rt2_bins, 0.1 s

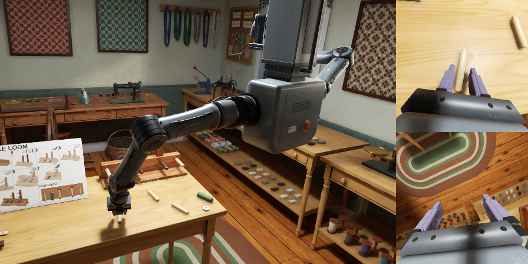R 383 -508 430, 14 5 -99, 91 -41 10, 94. L 377 546 39, 52 -25 -82, -43 -90 1, 34. Base. Camera -722 1050 836, 72 -61 -33, -63 -78 6

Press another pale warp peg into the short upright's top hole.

0 128 128 128 128 128 128 0 131 127 124 128 128 128 162 128 128 128
